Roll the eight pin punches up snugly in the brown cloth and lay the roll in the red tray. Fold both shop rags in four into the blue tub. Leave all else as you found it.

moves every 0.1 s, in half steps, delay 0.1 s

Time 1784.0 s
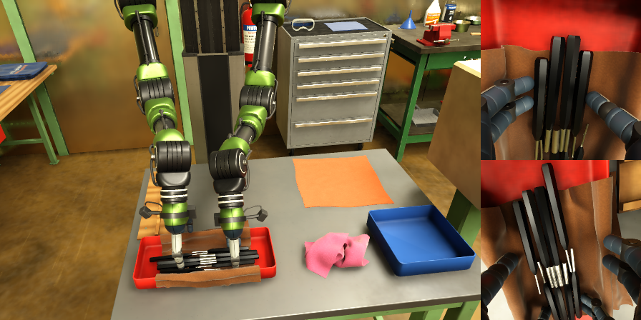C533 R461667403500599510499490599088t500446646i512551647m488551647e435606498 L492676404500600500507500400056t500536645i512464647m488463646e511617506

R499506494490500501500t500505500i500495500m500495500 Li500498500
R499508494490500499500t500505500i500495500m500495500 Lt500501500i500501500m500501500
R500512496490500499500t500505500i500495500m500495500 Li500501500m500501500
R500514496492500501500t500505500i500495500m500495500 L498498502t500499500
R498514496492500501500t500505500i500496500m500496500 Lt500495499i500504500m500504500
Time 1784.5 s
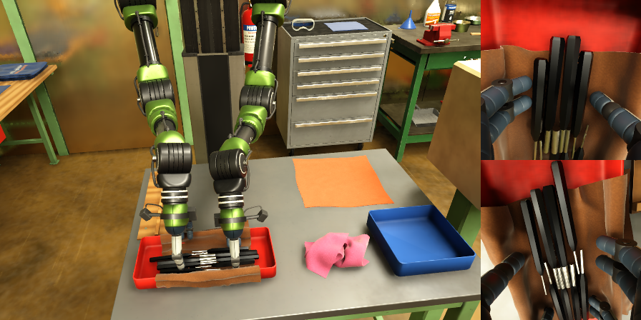C533 R461668401500600504499496600074t500453646i512544647m488544647e435607499 L492676404500600500507500400061t500540646i512462647m488462646e511617506

R500514498492500501500t500505500i500497500m500497500 Lt500490498i500507499m500507499
R498516500i500497500m500497500 Lt500488498i500509499m500509499
R500516502i500499500m500499500 L500498502t500502500i500499500m500500501
R498518502498500500500 Lt500504501
R498518502
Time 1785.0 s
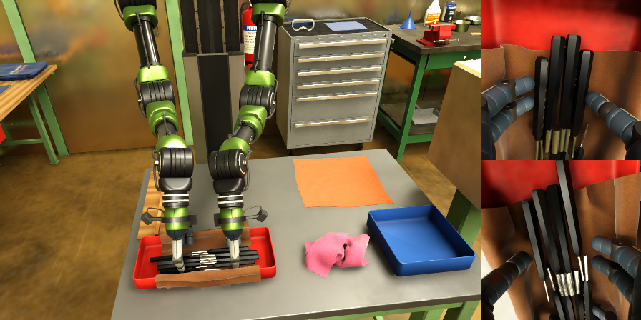C533 R461672401500600501499499600064t500458646i512540647m488540647e435608501 L492676404500600500507500400054t500536645i512464646m488464647e510617506

hold
Lt500500501
Lt500499500m500501499
hold
R500498502
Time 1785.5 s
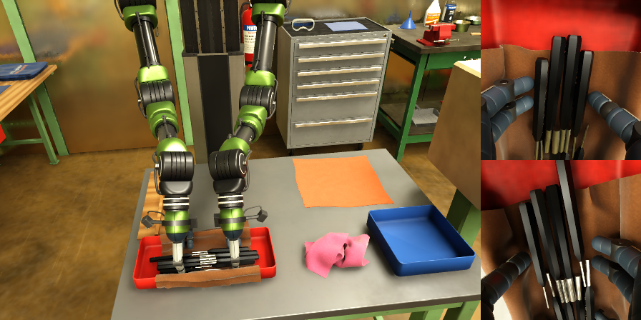C533 R460674400500600500499500600064t500459646i512540647m488540647e435609501 L492676404500600500507500400057t500537646i512464646m488464647e510617506

hold
hold
R500504504 Lm500501500
R500508504
R500512504
Ri500499500m500499500
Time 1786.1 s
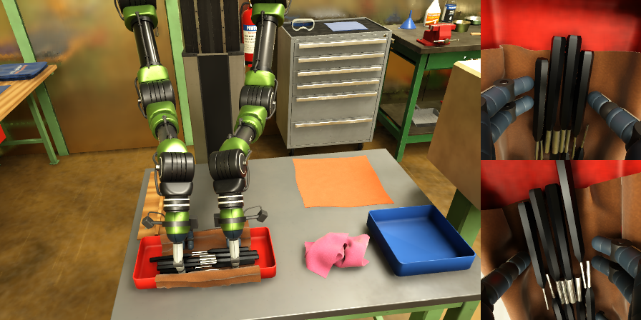C533 R461675400500600500499500600064t500459646i512540647m488540647e435608501 L492676404500600500507500400056t500537646i512464646m488464646e510617506

R498506502t500504500i500497500m500497500
Rt500506500i500495500m500495500
R498502500t500506500
R500500500t500506499i500496499m500495499
R500500498498500500500t500506499i500496499m500495499 Li500501500
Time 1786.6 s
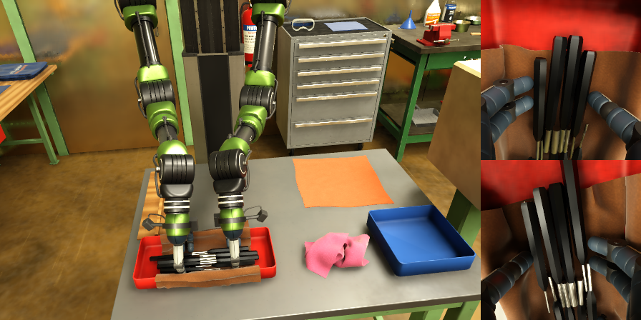C533 R460676400500600500499500600057t500462646i512536647m488537647e435608500 L492676404500600500507500400057t500537646i512463646m488464646e510617506

Rt500501500i500500501m500499500 Lm500502500
R500498498i500500501m500499501
hold
Rt500501500m500498500 Li500502500
Rm500497500
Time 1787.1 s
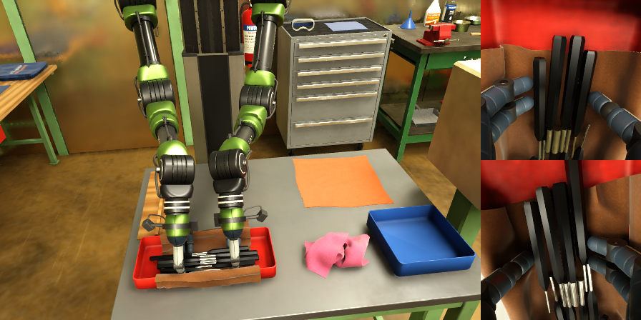C533 R461676399500600499499501600056t500463645i512536647m488537647e435607500 L492676404500600500507500400057t500538646i512463647m488464646e510617506

Ri500498500
Rt500502501
Rt500502500 Lt500498499
R498500502m500497499 Li500502500
Rt500502500 Lt500498500
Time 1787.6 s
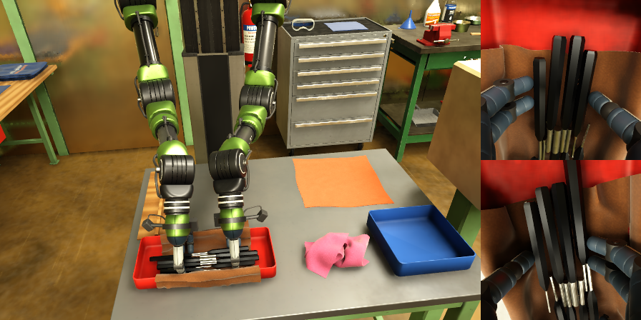C533 R461676399500600499499501600055t500463646i512535647m488536647e435607500 L492676404500600500508500400057t500538645i512463647m488464646e510617506

Rt500502500i500498500m500496500
Ri500498499
Rt500501500i500499499m500498500 Lt500499500i500501500m500500501
Ri500500499
R498498504
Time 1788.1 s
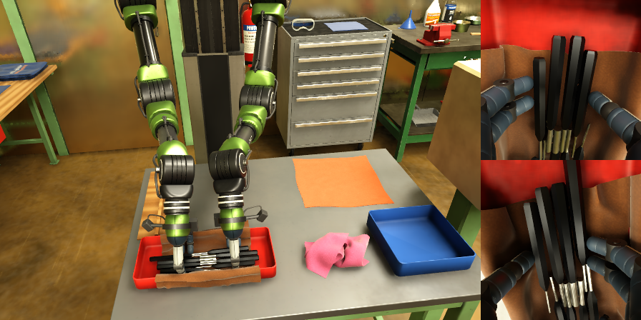C533 R461676399500600499499501600055t500463646i512535646m488535647e435607500 L492676404500600500508500400057t500538645i512463647m488464647e510617506

R499496506t500498500i500502500m500501500 Lt500501500i500499500m500498500
Ri500503500 L500498504t500499500i500500501m500499499
R497492506t500498500m500502500 Lt500503500i500497500m500496499
R496488504m500502500 L501496506t500503500i500497500m500497500
R496482504 Lt500504500m500498500
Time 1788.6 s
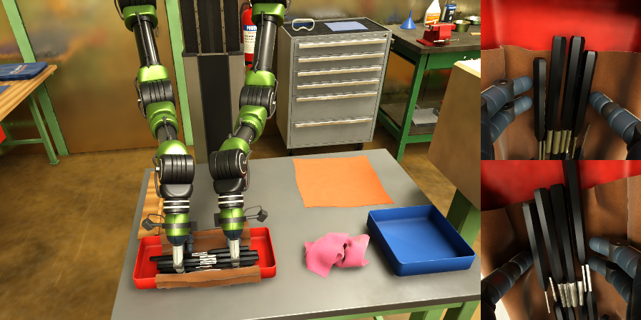C533 R460676400500600499499501600059t500461646i512538646m488537647e435608500 L492676404500600500507500400061t500539645i512462647m488461647e511617506

R494478503502500500500 Lt500502500
R492474503504500500500t500499500m500501500
R492472503 Lt500499500
R492474503504500500500m500501500
R490478503m500501500
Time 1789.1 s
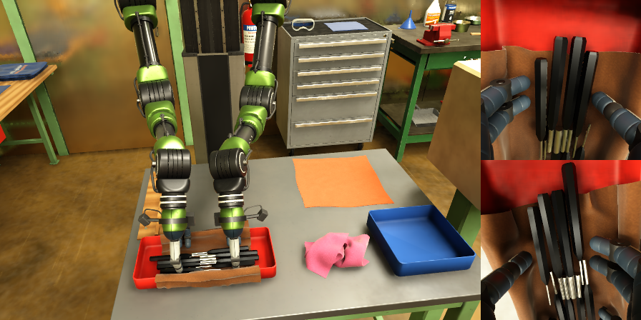C533 R459671400500600501499499600060t500460646i512538646m488538647e434608500 L492676404500600500507500400064t500541645i512460647m488460647e511618507

R490482503504500500500i500501501 L498498502
R488488503506500499500
R484492505508500499500
R480494506510500501500t500499500m500501500
R479494508510500501500
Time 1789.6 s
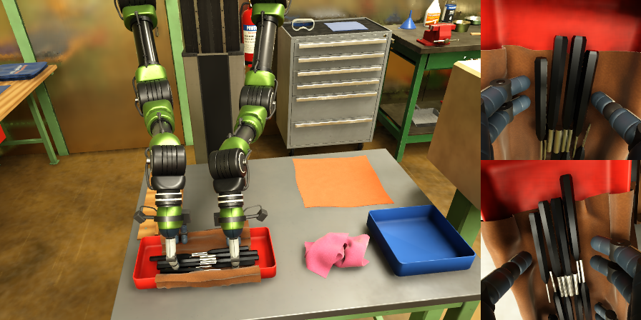C533 R457669400500600505499495600061t500460646i512539647m488538647e433607499 L492676404500600500507500400064t500541645i512460647m488460647e511618506

R477492508510500501500
R475494510510500499500t500499500i500501500m500501500
R473494512510500499500
R473496512510500499500m500501500
R471496515510500499500
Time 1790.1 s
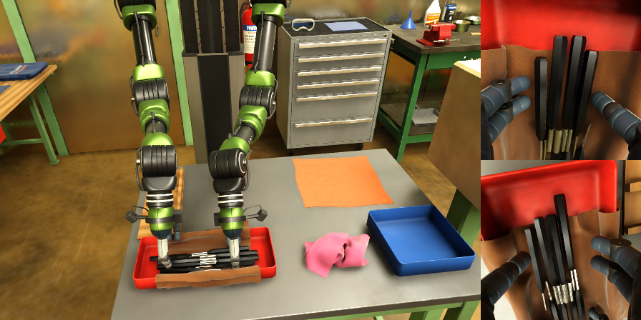C533 R452668402500599512499488599063t500459646i512540647m488539647e431606497 L492676404500600500507500400064t500541645i512460647m488460647e511618506

R471496513510500501500
R471496515510500501500t500499500m500501500
R475496514510500501500i500501500
R475496516510500499500
R475498516508500499500t500497500i500503500m500503500
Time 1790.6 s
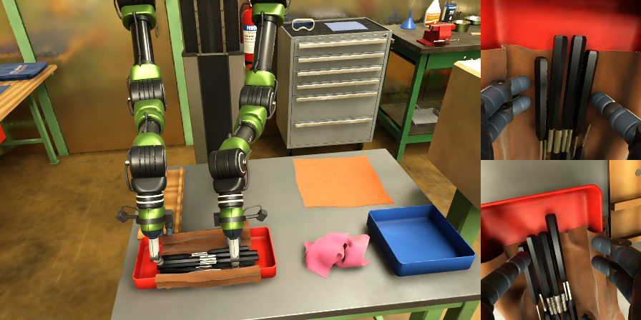C533 R447668404500598519499481598065t500458646i512540647m488540647e429606496 L492676404500600500507500400064t500541645i512460647m488460647e511618506

R475498516t500499500i500501500m500501500
R478498520t500496500i500504500m500504500
R478498522t500499500i500501500m500501500
R476500524t500496500i500504500m500505500
R476500526t500499500i500501500m500501500
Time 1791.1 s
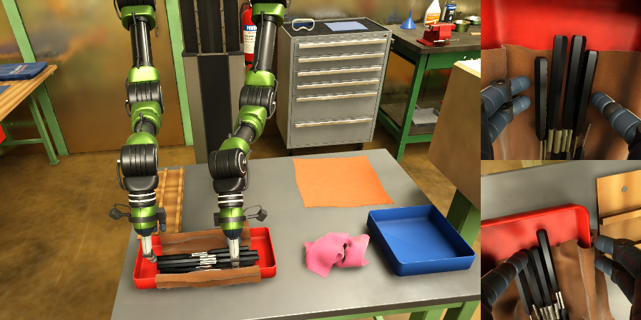C533 R442668407500598521499479598070t500455646i512543647m488543647e427608498 L492676404500600500507500400064t500541645i512460647m488460647e511618506

R476502526t500495500i500505500m500505500
R478500526t500499500i500502500m500501500
R478500526t500495500i500505500m500505500
R480500524t500499500i500502500m500502500
R482502524t500495500i500505500m500505500
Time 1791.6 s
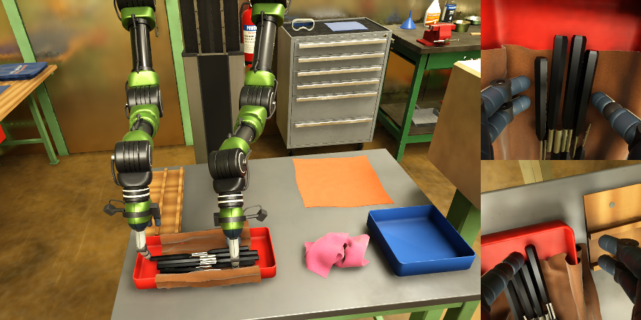C533 R437668412500598521499479598080t500451646i512548647m488548647e424613503 L492676404500600500507500400064t500541645i512460647m488460647e511618506

R486502519t500498500i500502500m500502500
R487502517t500495500i500505500m500505500
R491502513
R495502508502500500500
R499506506
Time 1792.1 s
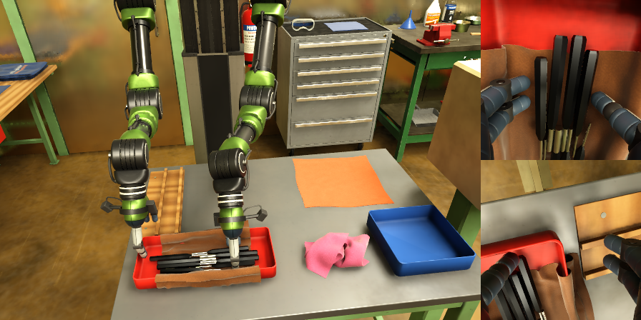C533 R435669415500598521499479598090t500446646i512553647m488553647e423616506 L492676404500600500507500400064t500541645i512460647m488460647e511618506

R498508504
R500512502
R500512502502500500500
R500514502
R500510502
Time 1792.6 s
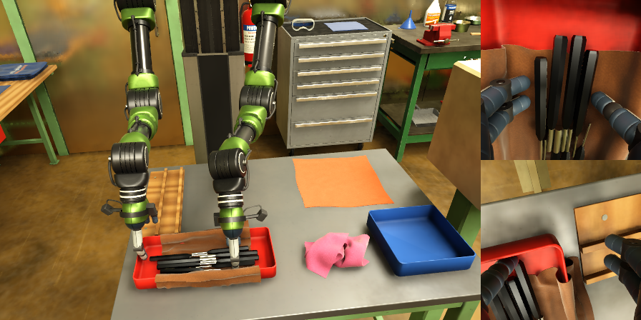C533 R435671415500597523499477597091t500445646i512554647m488554647e422616506 L492676404500600500507500400064t500541645i512460647m488460647e511618506

R500510502502500502500
hold
R502502502
R504500502
R506498503
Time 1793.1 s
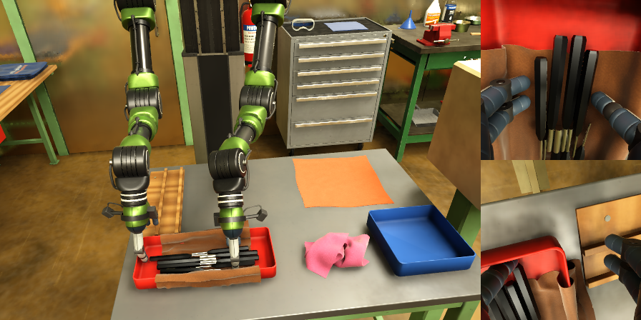C533 R435673415499597524499476597091t500445646i512554647m488554647e423616505 L492676404500600500507500400064t500541645i512460647m488460647e511618506

R508498503
R510498503
R512498503
R514498503
R514498505
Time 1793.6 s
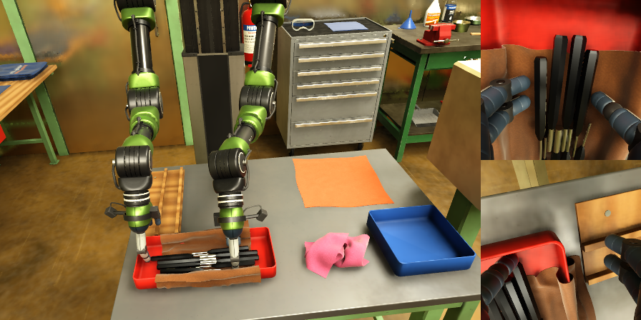C533 R436673415499597524499476597091t500445646i512554647m488554647e423615505 L492676404500600500507500400064t500541645i512460647m488460647e511618506

R514498505
R514498505
R514498503
R514498503
R512498503
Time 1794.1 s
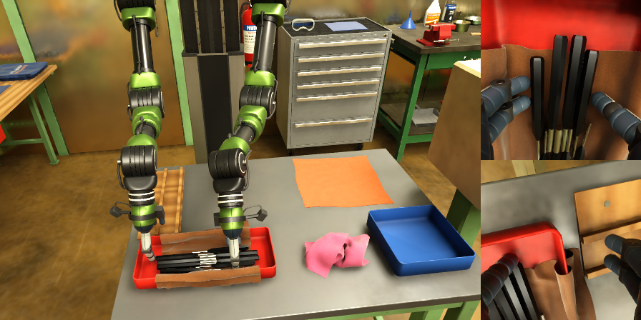C533 R439673416499597524499476597091t500445646i512554647m488554647e425615505 L492676404500600500507500400064t500541645i512460647m488460647e511618506

R508498503
R506498503
R502496502
R498490502
R494486501
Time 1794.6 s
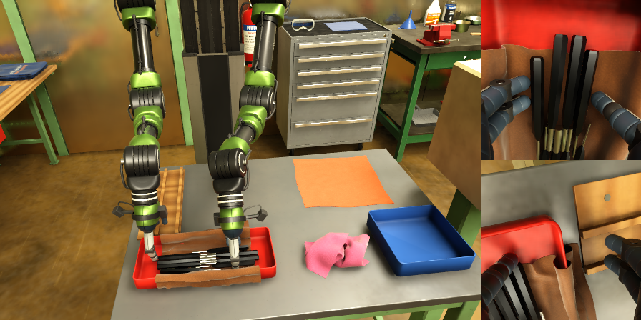C533 R441673416499597524499476597091t500445646i512554647m488554647e425615505 L492676404500600500507500400064t500541645i512460647m488460647e511618506

R490482501
R492486501
R494490503
hold
hold
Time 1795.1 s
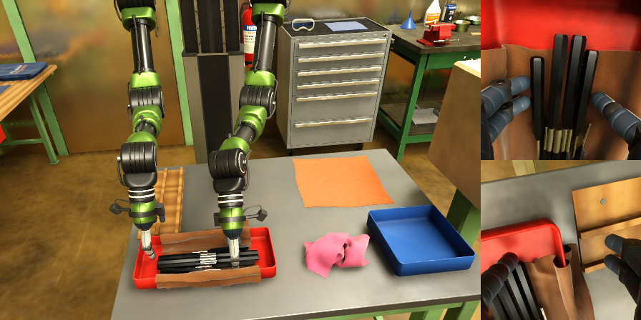C533 R440670416500597524499476597091t500445646i512554647m488554647e425615505 L492676404500600500507500400064t500541645i512460647m488460647e511618506

hold
R500494502498500500500 L500494502
R502488500496500498500t500503500i500498500m500497500 L500490502498500500500i500501500
R504480500494500499500t500502500m500498500 L500482502
R504476498t500502500m500498500 L500476504
